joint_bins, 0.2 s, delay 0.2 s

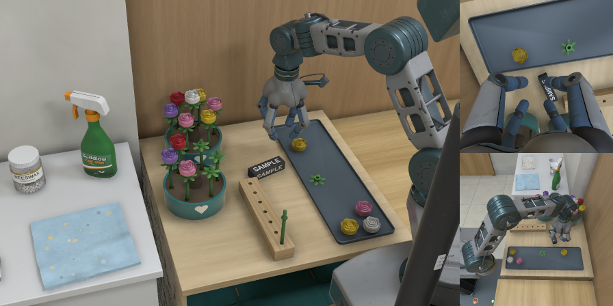R joints 23 -50 32 85 0 64 -99, 606 132 115, 0 0 -100, -58 81 0, 50, tips 0 -35 157, 34 0 157, 0 34 158, -35 0 158. Torso joints 534. Base. Camera -561 643 1059, 74 -24 -63, -29 -96 2

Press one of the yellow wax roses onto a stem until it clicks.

132 134 136 125 128 121 117 80 128 128 128 128 128 128 128 128 128 128 128 128 128 128 128 128
